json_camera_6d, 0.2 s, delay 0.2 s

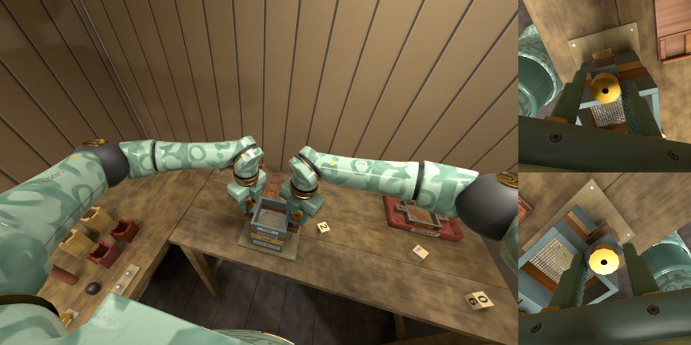R 113 133 591, 0 71 71, 73 48 -48, 40. L -33 102 622, 0 71 71, 70 -51 50, 40. Base. Camera 1535, 0 -71 -71
{"right": {"position": [0.113, 0.133, 0.591], "rotation": [0.683, -0.519, 0.514, 0.730, 0.482, -0.484], "gripper": 0.040}, "left": {"position": [-0.033, 0.102, 0.622], "rotation": [-0.716, -0.492, 0.495, 0.698, -0.510, 0.503], "gripper": 0.040}, "base": [0.000, 0.000, 0.000]}

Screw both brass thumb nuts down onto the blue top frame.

{"right": {"position": [0.113, 0.133, 0.591], "rotation": [-0.182, -0.697, 0.694, 0.983, -0.130, 0.127], "gripper": 0.040}, "left": {"position": [-0.033, 0.103, 0.622], "rotation": [-0.988, 0.109, -0.107, -0.153, -0.696, 0.701], "gripper": 0.040}, "base": [0.000, 0.000, 0.000]}
